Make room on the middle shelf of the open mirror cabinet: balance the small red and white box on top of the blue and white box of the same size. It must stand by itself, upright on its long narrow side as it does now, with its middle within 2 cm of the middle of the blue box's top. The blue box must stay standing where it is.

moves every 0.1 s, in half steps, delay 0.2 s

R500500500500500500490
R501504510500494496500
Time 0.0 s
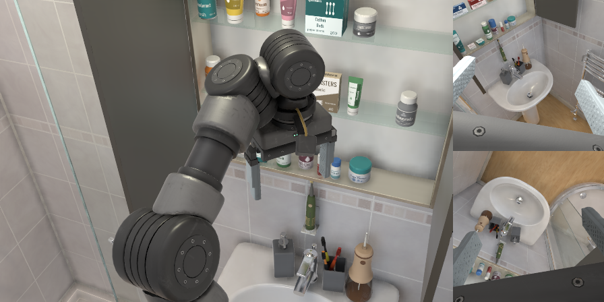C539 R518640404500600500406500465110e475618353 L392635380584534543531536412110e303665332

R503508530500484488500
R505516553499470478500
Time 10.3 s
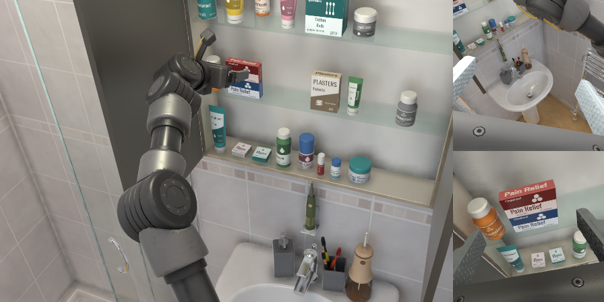C539 R491652520541542581589500455100e463645400 L391635381584534543531536412110e303665332

hold
hold
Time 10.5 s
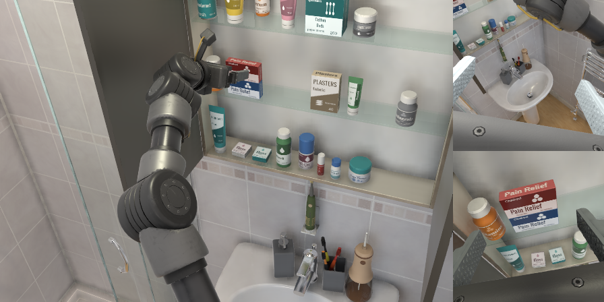C539 R491652520541542581589500455100e463645400 L392635381584534543531536412110e303665332

hold
hold
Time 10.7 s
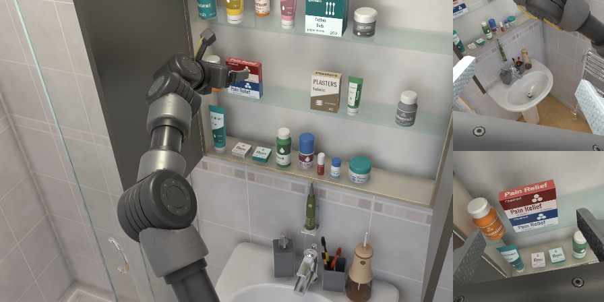C539 R491652520541542581589500455100e463645400 L391635380584534543531536412110e303665332

hold
hold
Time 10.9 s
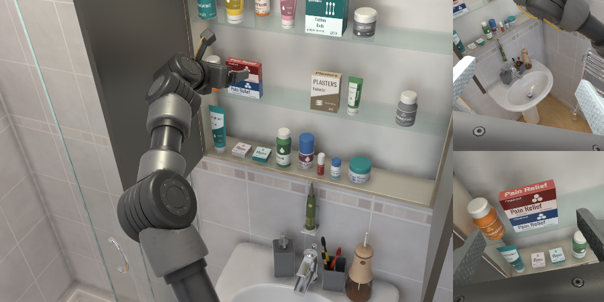C539 R491652520541542581589500455100e463645400 L391635381584534543531536412110e303665332

hold
hold
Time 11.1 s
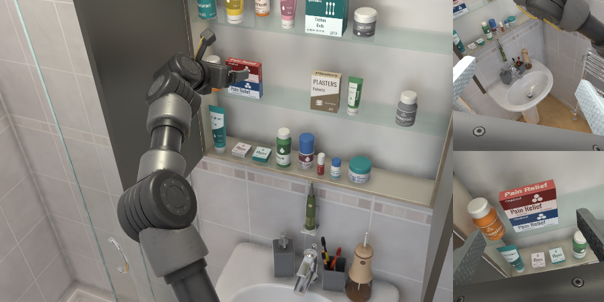C539 R491652520541542581589500455100e463645400 L391635381584534543531536412110e303665332

done
